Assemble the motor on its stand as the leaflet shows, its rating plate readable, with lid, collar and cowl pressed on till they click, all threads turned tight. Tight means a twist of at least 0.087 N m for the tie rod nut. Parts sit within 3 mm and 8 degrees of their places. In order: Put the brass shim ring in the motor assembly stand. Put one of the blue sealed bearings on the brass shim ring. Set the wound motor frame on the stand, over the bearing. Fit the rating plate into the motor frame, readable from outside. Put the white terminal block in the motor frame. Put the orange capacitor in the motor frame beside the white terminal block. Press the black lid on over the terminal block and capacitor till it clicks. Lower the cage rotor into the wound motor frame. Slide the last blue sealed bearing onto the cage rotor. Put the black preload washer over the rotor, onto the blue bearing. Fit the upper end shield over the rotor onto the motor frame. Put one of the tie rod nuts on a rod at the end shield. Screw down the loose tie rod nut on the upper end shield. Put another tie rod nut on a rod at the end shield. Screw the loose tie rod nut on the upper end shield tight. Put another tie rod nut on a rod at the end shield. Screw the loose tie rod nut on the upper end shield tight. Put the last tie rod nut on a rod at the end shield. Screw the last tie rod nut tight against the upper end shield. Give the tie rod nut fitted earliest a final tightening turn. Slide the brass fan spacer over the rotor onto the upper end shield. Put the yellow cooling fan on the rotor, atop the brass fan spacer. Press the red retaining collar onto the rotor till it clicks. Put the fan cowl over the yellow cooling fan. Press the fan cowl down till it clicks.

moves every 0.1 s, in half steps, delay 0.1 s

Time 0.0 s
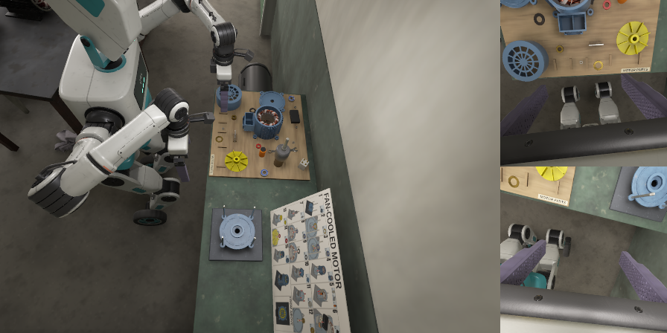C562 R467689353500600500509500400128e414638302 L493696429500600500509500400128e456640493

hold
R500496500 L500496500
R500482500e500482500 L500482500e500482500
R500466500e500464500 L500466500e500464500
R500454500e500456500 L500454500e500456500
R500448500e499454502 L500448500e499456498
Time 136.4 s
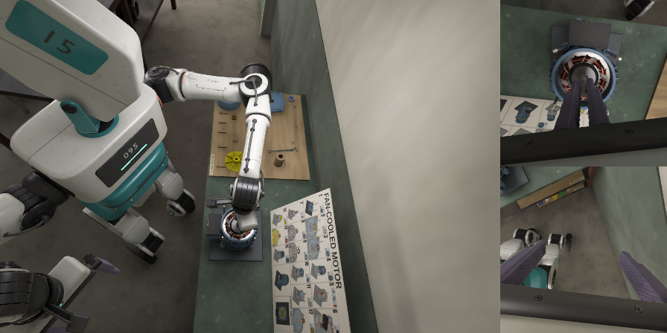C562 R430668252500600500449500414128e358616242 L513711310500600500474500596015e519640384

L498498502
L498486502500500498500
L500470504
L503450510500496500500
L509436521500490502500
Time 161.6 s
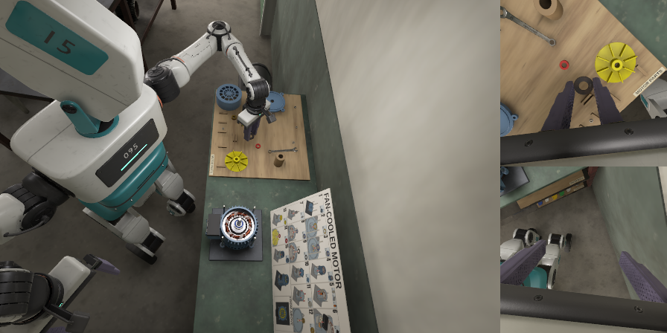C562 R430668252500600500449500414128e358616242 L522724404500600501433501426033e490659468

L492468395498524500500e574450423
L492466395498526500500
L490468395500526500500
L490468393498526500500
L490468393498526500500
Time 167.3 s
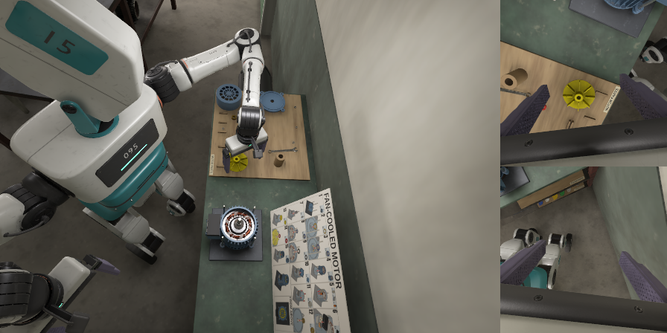C562 R431668252500600500449500414128e358616242 L515714368500600500414500448123e513645441

L517524601502472500500
L519526600502472500500
L523526600502474500500
L525524600502474500500
L527522600502472498500
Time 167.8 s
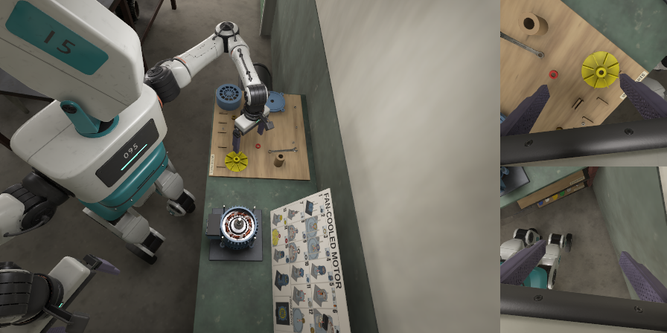C562 R431668252500600500449500414128e358616242 L521721397499600500431500428123e495657464

L527524600500472498500
L529524598500472500500e433534533
L533524599502472500500
L535524597502474500500
L535524595502474500500
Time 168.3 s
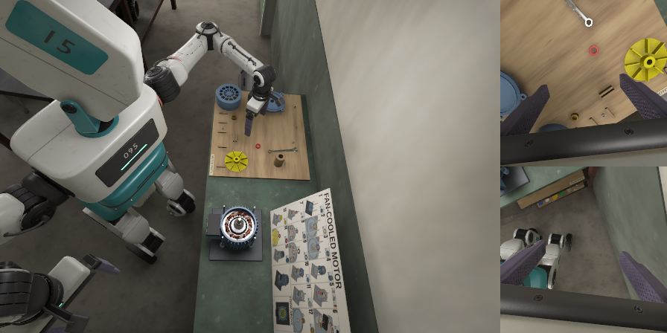C562 R431668252500600500449500414128e358616242 L529727425499600500452499412123e476666476

L537524595502472498500
L539524595502472498500e482512505
L543524593500474498500
L545524592500474498500
L545524594502474498500
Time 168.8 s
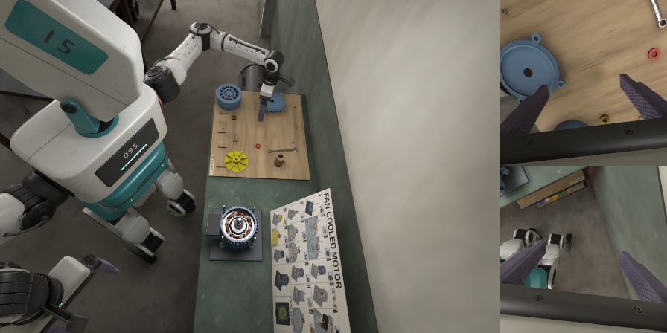C562 R431668252500600500449500414128e358616242 L540734451499600499477499403123e470668478

L546522590502474498500
L543520577502476498500
L538516563502482498500e527496490
L527510542502488498500e523500492
L516504523500492498500
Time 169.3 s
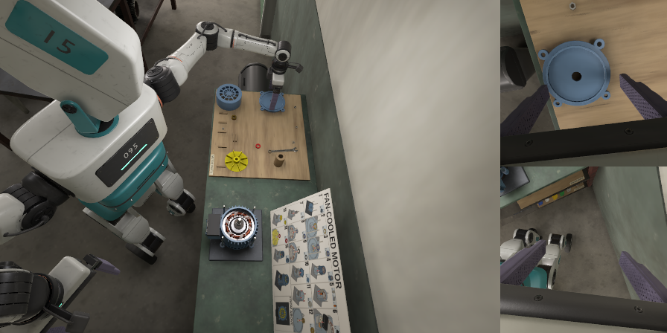C562 R431668252500600500449500414128e358616242 L550740473500600500498500400123e475666476

L507502509
hold
hold
L502506500
L502514500
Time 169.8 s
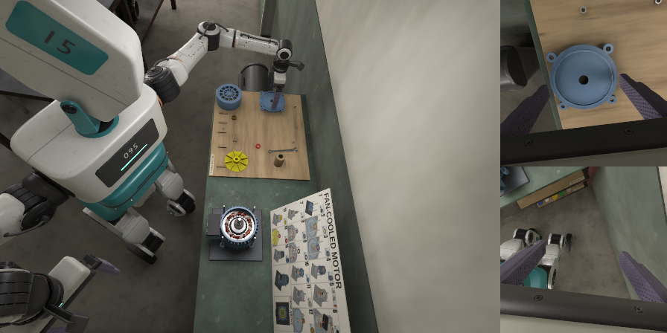C562 R431668252500600500449500414128e358616242 L552740475500600500501500400123e477666475

L500524498
L500528498
L500522500
L500514500
L500506500
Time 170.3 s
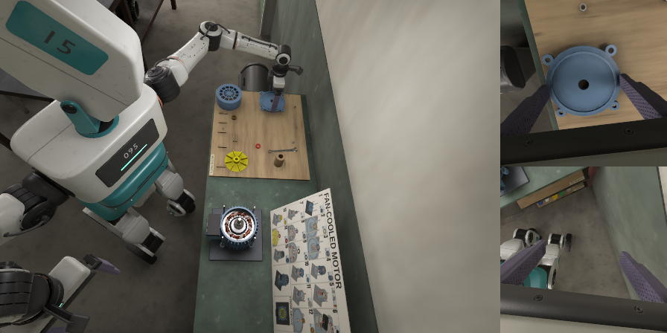C562 R431668252500600500449500414128e358616242 L552746475500600500501500400123e478665475

L500502500
hold
hold
L500500500500502500481
hold
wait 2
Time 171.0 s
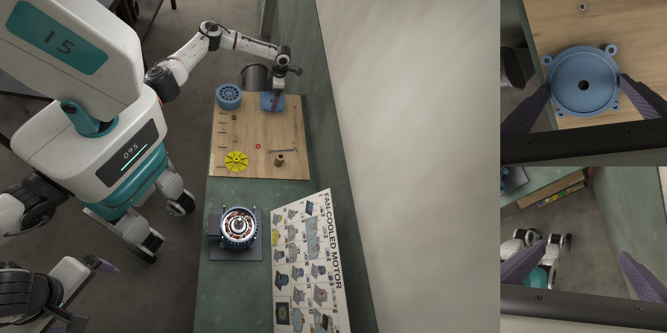C562 R431668252500600500449500414128e358616242 L552747475500600500500500400123e478665475

hold
hold
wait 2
L500492496
L499482490502502500500
L494468471500508500500
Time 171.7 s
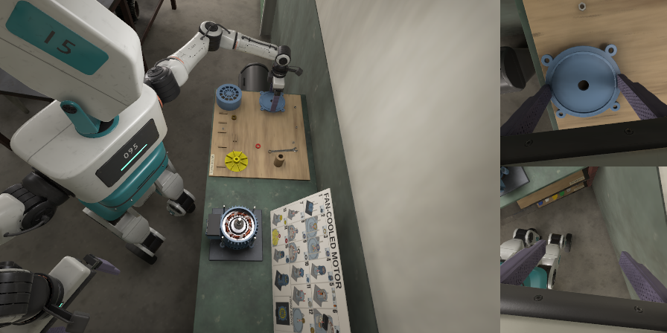C562 R431668252500600500449500414128e358616242 L552747474500600500500500400115e478665475

L488460449500512500500
L483456427500518500500
L480460412500524502500
L479464404500526502500e502504498
L477464402498526500500
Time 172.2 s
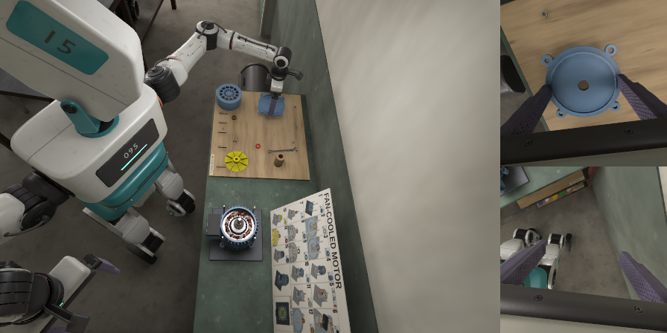C562 R431668252500600500449500414128e358616242 L548737459500600501485501401115e475665476

L477464400498526500500
L477466400498526502500
L477466400498526502500
L477466402498524500500
L477464402500524500500
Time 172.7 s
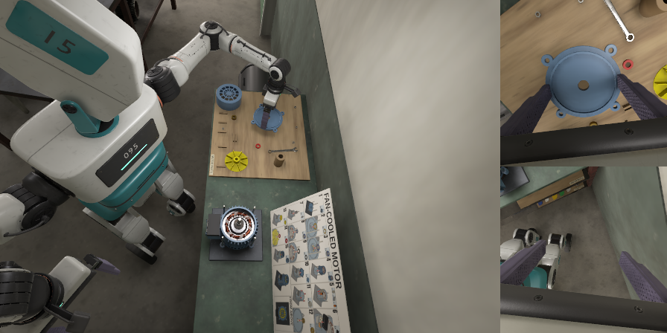C562 R431668252500600500449500414128e358616242 L542728431500600501461500408115e480663474

L477464402500526500500
L479466400498526500500
L477466402498526502500
L477464402500526502500
L477466402500526500500e556460446
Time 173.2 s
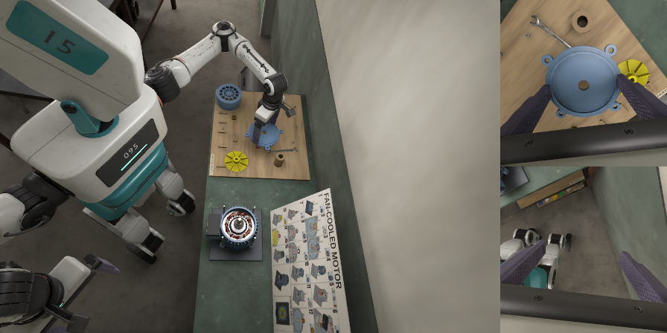C562 R431668252500600500449500414128e358616242 L536719404500600500440500420115e494657466

L477466402498526500500
L479464402498526500500
L477464402498526500500
L477466402500526500500e544458425
L477466402500526500500
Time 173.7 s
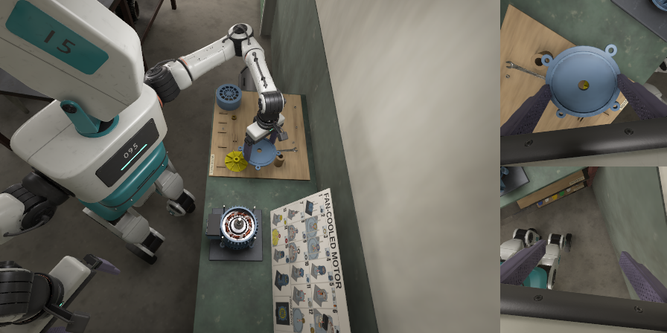C562 R431668252500600500449500414128e358616242 L529710376500600501422500438115e509647448

L479464402498524500500
L477464402498524500500
L477466402498526500500e521468409
L477466402500526500500e515470407
L479466402500526500500e509474404
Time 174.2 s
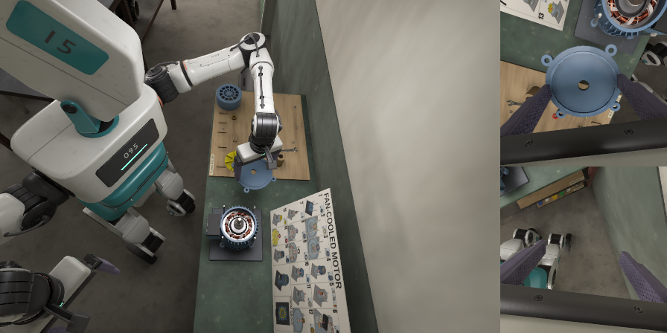C562 R431668252500600500449500414128e358616242 L523701349500600501409500459115e518637423

L477470402498526500500e503478406
L477476400498526500500e495480405
L477484400498526498500
L477490400498526498500
L480494412498522500500
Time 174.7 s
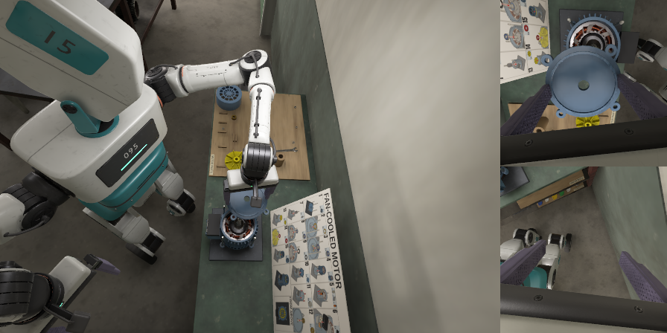C562 R431668252500600500449500414128e358616242 L517694321500600501401500484115e518631396

L483498429498518500500
L490500451498514500500
L494500471
L499498490500502498500
hold
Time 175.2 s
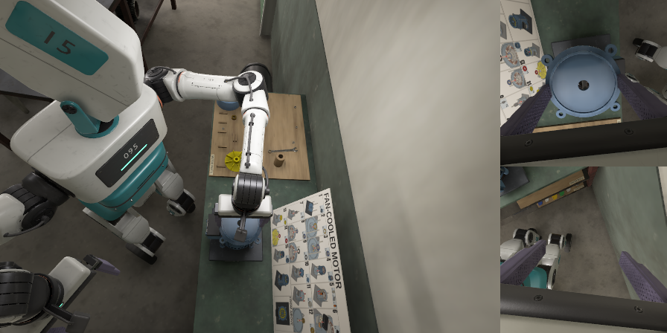C562 R431668252500600500449500414128e358616242 L513694304499600500400499499115e514633378

hold
L500498500
hold
L500498504
L499500512498500502500
L501506520498502502500e508498525
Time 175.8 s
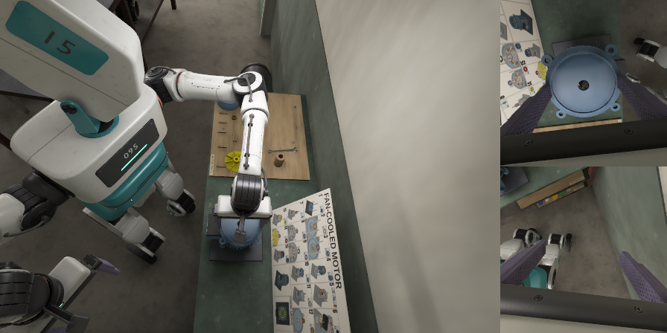C562 R431668252500600500449500414128e358616242 L513694304500600501400500499115e514633378

L500514528e510500531
L498526526500502500500e512510529
L499540514e511518517
L502548506500500502500e510522507
L500546502e508522503
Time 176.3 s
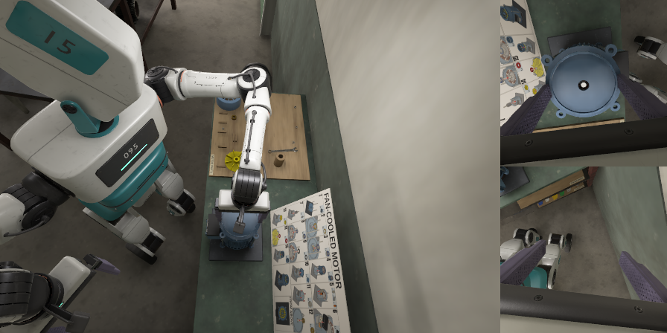C562 R431668252500600500449500414128e358616242 L513701309500600499400500501115e517635385

L500534500e504514498
L500518500
L498506500
hold
L500498500
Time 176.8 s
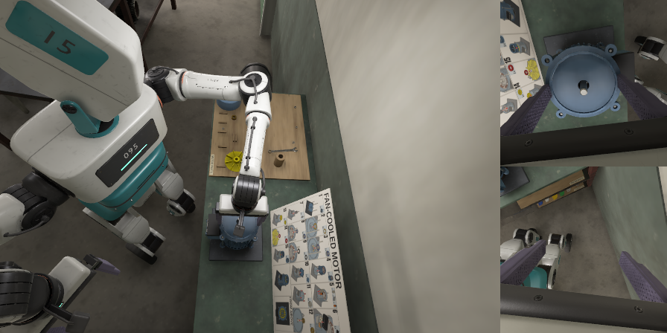C562 R431668252500600500449500414128e358616242 L513709310499600499400499501115e518639385

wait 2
L500498500
L500502500
L500506500
L500510500
L500512500
L500512500
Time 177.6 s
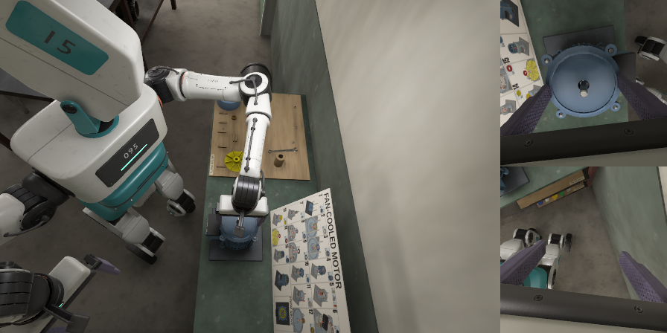C562 R431668252500600500449500414128e358616242 L513711310499600499400499500115e519640385

L500510500
L500504500
L500504500
L500504500
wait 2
L500498500500500500500
hold
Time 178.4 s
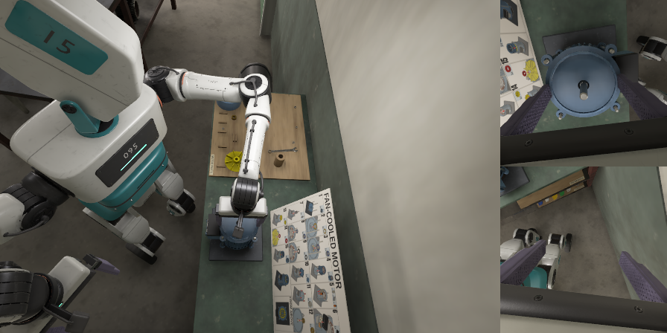C562 R430668252500600500449500414128e358616242 L513713310500600499400500500115e519641385

hold
hold
L500500500500500500510
L500500500500500500507
hold
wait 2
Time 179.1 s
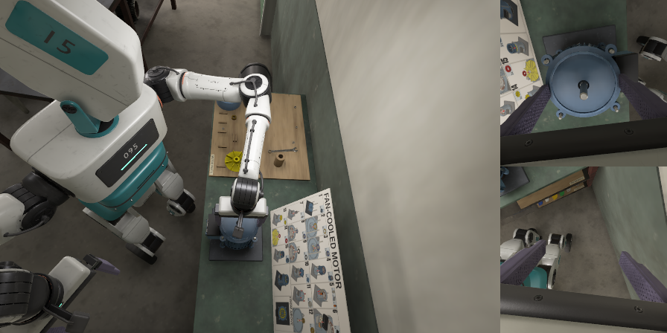C562 R430668252500600500449500414128e358616242 L513713310500600499400500500122e519641385

hold
L500498500
L500490500
L500474500
L500448502
L504432506
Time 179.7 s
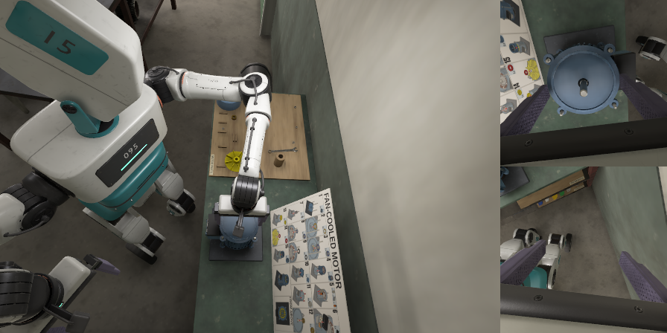C562 R431668252500600500449500414128e358616242 L513709310500600499400500500122e519640385

L509436519500494502500
L517454535498488502500e501476538
L530482554498480500500
L539506571498474500465
L544522583498472500500
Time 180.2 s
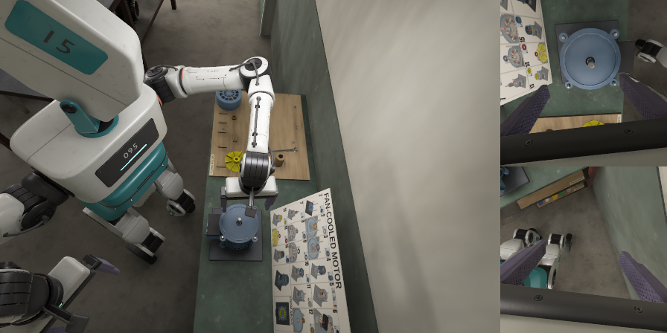C562 R430668252500600500449500414128e358616242 L518697319500600498401499488122e519634394

L546530588500470500460e506516589
L546532588500470500460e500518586
L548532588498470498460e494520586
L546532588498470498460e490524583
L548530588498470498460e486526577
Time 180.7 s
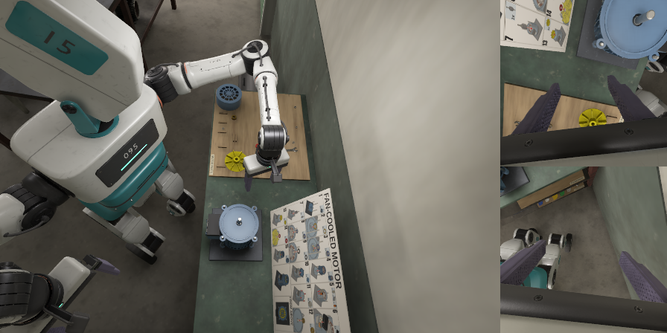C562 R431668252500600500449500414128e358616242 L531706344502600495408500460081e520639419

L548532588500470500460e480522577
L546532588500470500472
L548530588498468498500
L548532588498468498500
L546532588500470498500
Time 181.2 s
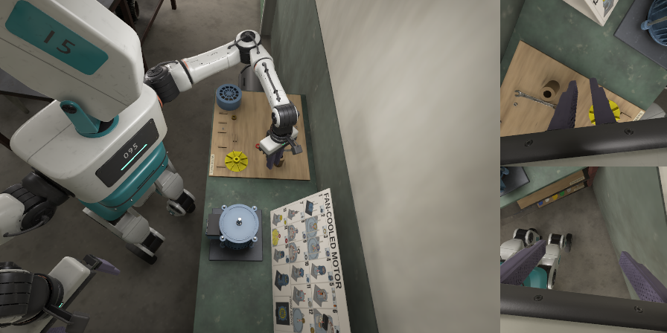C562 R431668252500600500449500414128e358616242 L544714368504600494424499435022e514646440

L548532590500470498500
L548532590500470496500
L546532588500470496500
L548530588498470498500
L548530590500470498500e476508526
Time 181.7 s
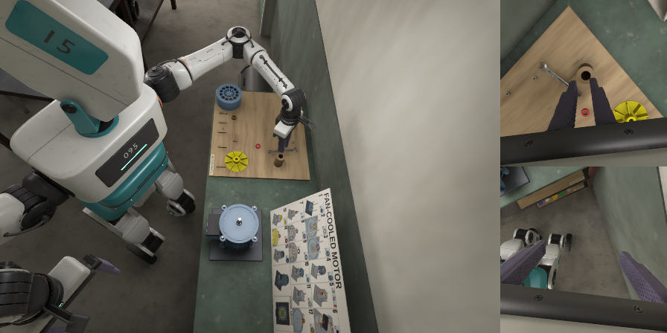C562 R430668252500600500449500414128e358616242 L557723393508600495446500416022e505653454

L548532588500468496500
L548530588500468496500
L546534590500470498500
L548534588500470496500
L548532588500470496500
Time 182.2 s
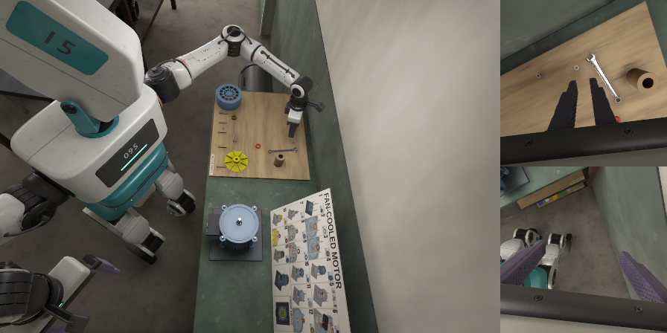C562 R431668252500600500449500414128e358616242 L570732418511599497473500404022e500657460

L544530583500472496500
L539528573500476496500
L530522556500480498500
L519512536502486498500
L511506519502494498500
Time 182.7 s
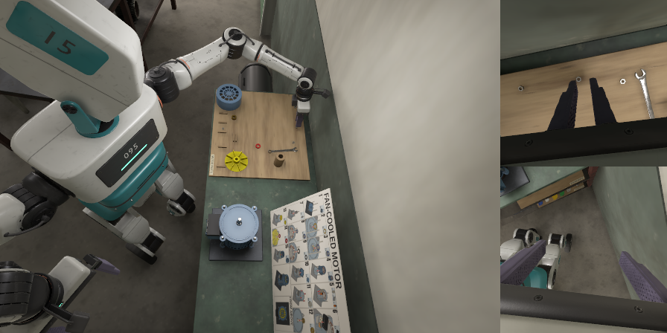C562 R431668252500600500449500414128e358616242 L580740437513599499495499400022e501659460

hold
hold
hold
hold
L500506500
L500514500
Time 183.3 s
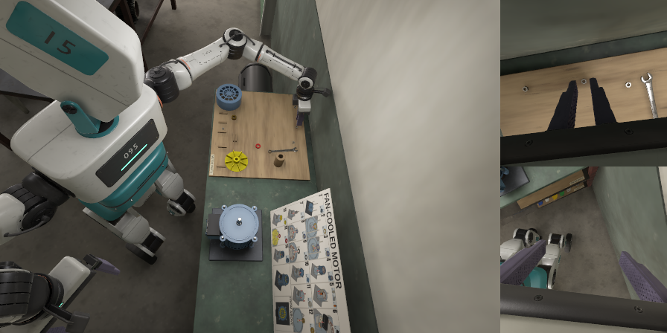C562 R431668252500600500449500414128e358616242 L581740439514599500498500400022e501659459

L500526500
L500532500e506500496
L500534500e506500496
L500532500e506504494
L500524500e504504496
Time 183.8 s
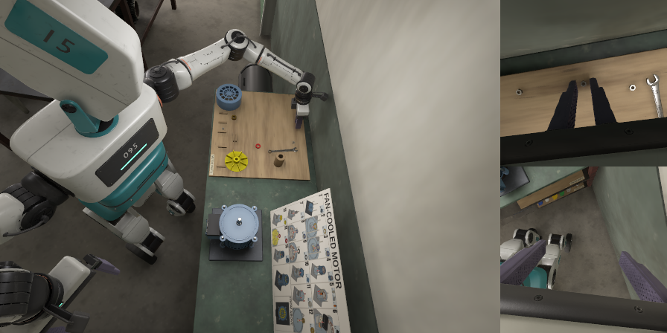C562 R431668252500600500449500414128e358616242 L581747439514599500498500400022e502659458

L500512500
L500506500
hold
L500500500
hold
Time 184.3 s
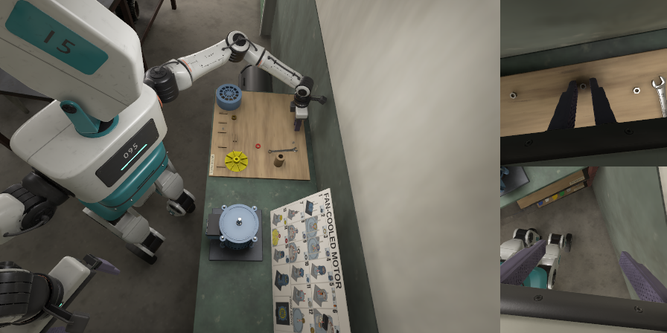C562 R431668252500600500449500414128e358616242 L581751439514599500498500400022e503660457

hold
hold
L500500500500500500486
hold
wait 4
L500488500
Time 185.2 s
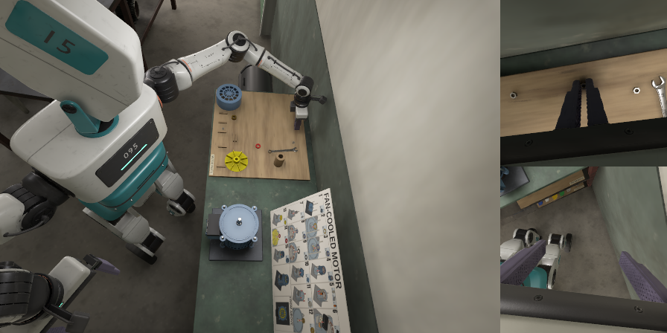C562 R431668252500600500449500414128e358616242 L581751439514599500498500400009e503660457

L498476498
L491462485500496500500
L486452467500492500500
L476450446500490500500
L465456429500486500500
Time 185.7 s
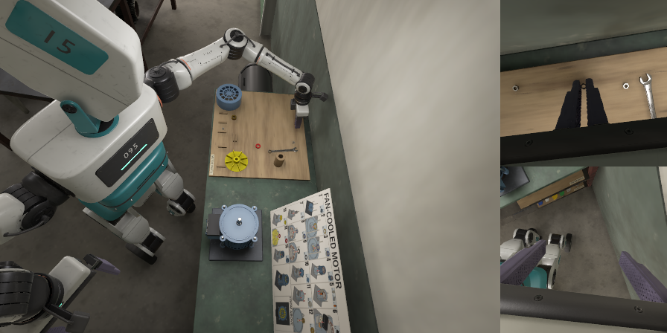C562 R431668252500600500449500414128e358616242 L580743435514599500501500400009e501659459

L460462417500482500500
L457466409500482502500
L457468405500482502500e515482481
L457470407498482500500
L455470406498480500500
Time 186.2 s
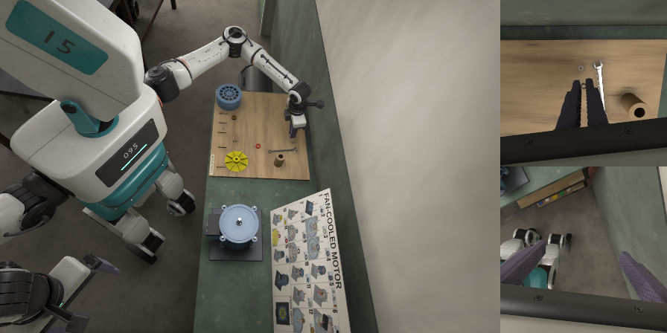C562 R431668252500600500449500414128e358616242 L569732412514599503516501401009e502656458

L455470406500480502500
L455470406500482502500
L455470406498482502500
L455470406498480502500e532470446
L457470407500480500500
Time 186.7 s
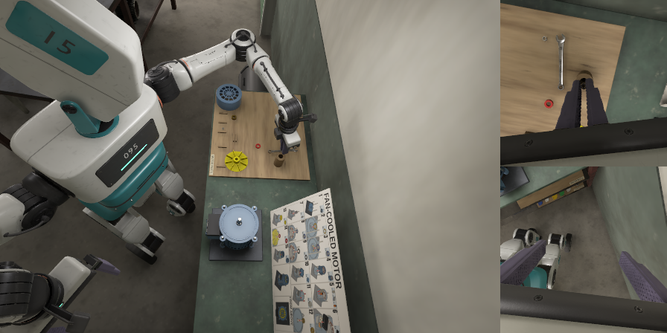C562 R431668252500600500449500414128e358616242 L556724386513599505534500406009e510651448

L457468407500482500500
L455468406498482502500
L455468406498480502500
L457470407500480500500e520470415
L455470406500482500500e514468413
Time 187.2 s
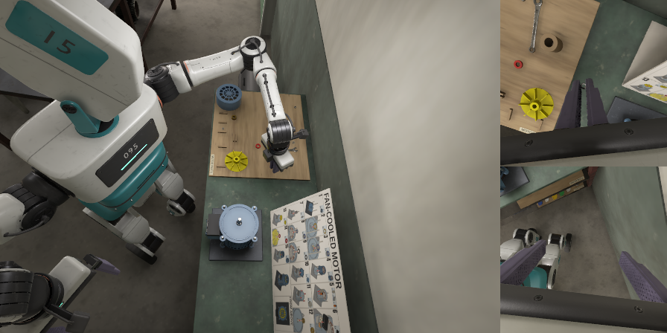C562 R431668252500600500449500414128e358616242 L545716363512599507549500413009e518644428

L455468404498482500500e508472412
L457470407498482500500e503476410
L457472409500482500500
L462476419500484500500
L467480431498486500500
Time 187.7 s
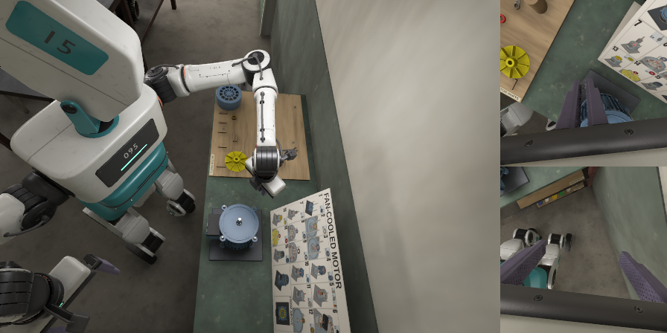C562 R431668252500600500449500414128e358616242 L532707337511599510564500423009e520636402

L477488454498492500500
L488494475498496500500
L497498490
hold
hold
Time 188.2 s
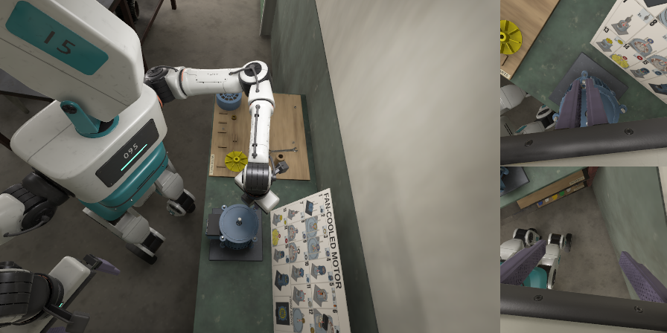C562 R431668252500600500449500414128e358616242 L526703323510599510571500430009e518635391

L500500500
hold
L500504500
L500510500
L502520502500500502500
L502528502
L500530502500500502500
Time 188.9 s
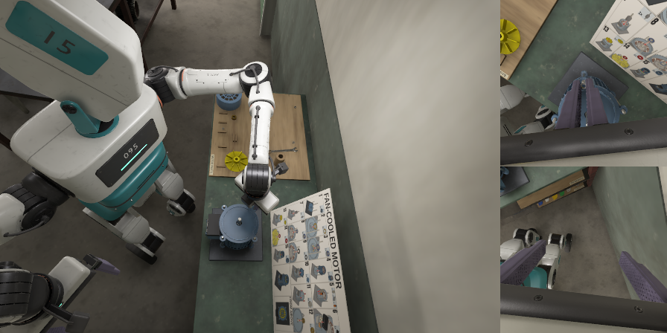C562 R430668252500600500449500414128e358616242 L526706323510599510571500429009e519636391

L500526500
L500520500e502504504
L500512500e500498502
L502506500
hold
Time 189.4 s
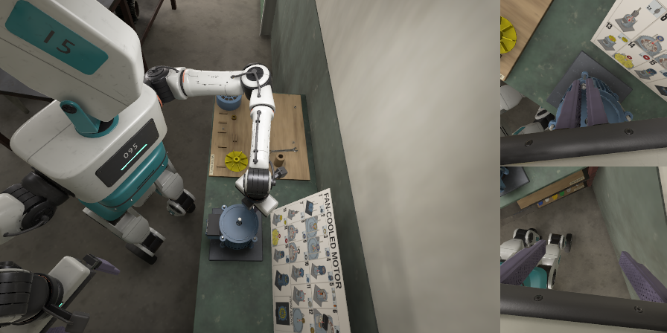C562 R430668252500600500449500414128e358616242 L526711323508599510571501430009e520638391

hold
L502500500
hold
hold
hold
L500500500
hold
hold
hold
L500500500500500500510
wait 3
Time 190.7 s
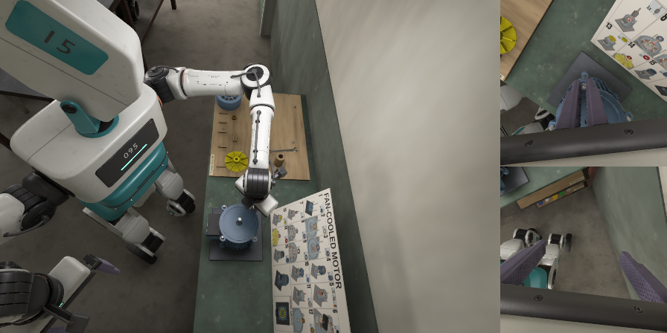C562 R431668252500600500449500414128e358616242 L526711323509599510571501430009e520638391

hold
hold
L500500500498500504500
L500504498485500513500
L500506498474500522488
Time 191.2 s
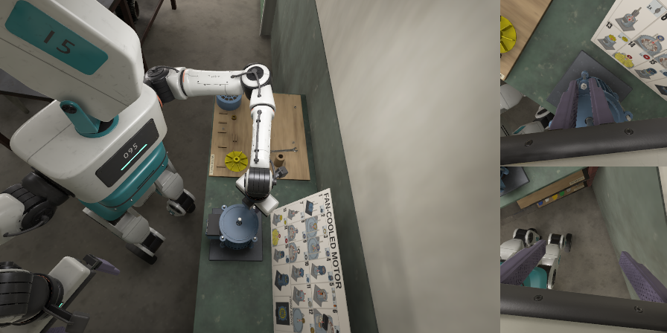C562 R430668252500600500449500414128e358616242 L526711323508599509571501429019e520639392

L500504500472500526500
L500500498476500524500
L500500496485502515500
L500500498494506504500
L500500498498516498500
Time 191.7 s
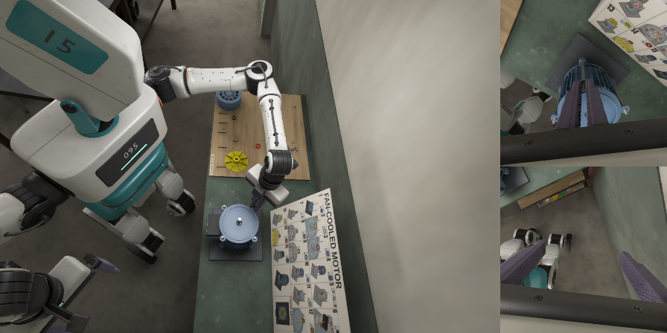C562 R431668252500600500449500414128e358616242 L525712323487598488570500429009e523646405

L500500498496534496500
L500500498491566491500e500500500
L500500498487596487500
L498500498487606485500
L498500498487608485500
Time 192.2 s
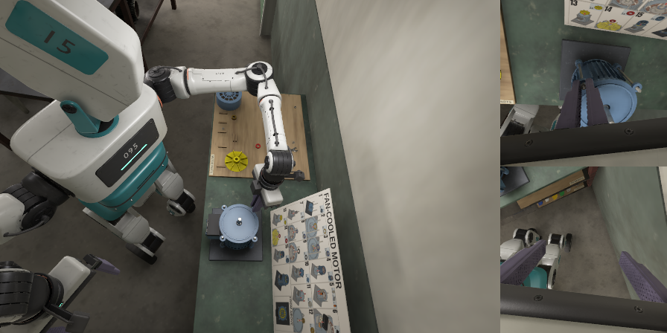C562 R430668252500600500449500414128e358616242 L526712323487598488528492404009e523647405

L498500498485608487500e502512498
L498500498485608487500
L500500498485608487500
L500502500487608487500e500506500
L500502500487608487500
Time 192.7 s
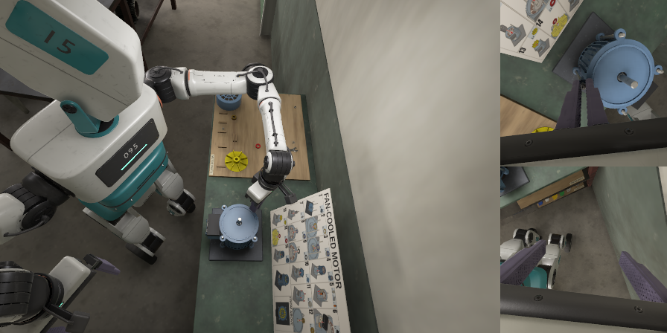C562 R431668252500600500449500414128e358616242 L525712323488599488424483437009e523651405

L500502500487608487500
L500502500487608487500
L500502500485608487500e502508498
L500502500485608487500
L500502500487608487500
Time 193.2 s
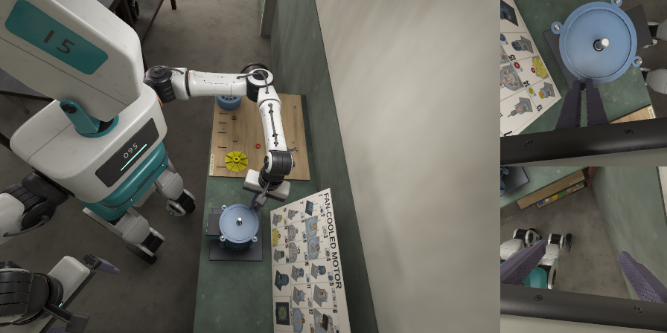C562 R431668252500600500449500414128e358616242 L525712323488598488407493536009e524653405

L502502500487608487500e500508496
L502502500487608485500
L502502498485608485500
L502502498485608487500e500502502
L502500498485608487500
